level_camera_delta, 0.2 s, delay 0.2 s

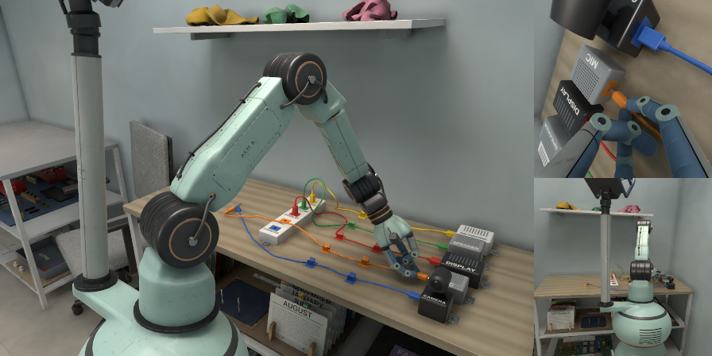R 357 585 803, 51 77 -37, -62 63 46, 20, tips 0 29 101, 8 9 147, -10 9 149. Base. Camera 622, -1 37 93, 100 3 0

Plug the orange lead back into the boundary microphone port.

R515501487499501499495t500500501i489481487m515488491
